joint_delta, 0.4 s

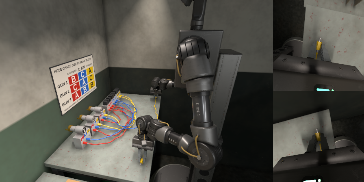R joints -16 20 1 109 19 -93 73, 312 -455 865, 2 -31 -95, -100 -6 0, 15. L joints -18 27 -24 119 2 -101 119, 260 328 865, 0 31 -95, 100 1 0, 15. Torso joints 937. Base. Camera 118 874 1512, 27 -88 -39, -96 -28 -2

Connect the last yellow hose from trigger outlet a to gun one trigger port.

R532534465589442437420486 L558502486575454416370486 B500500500
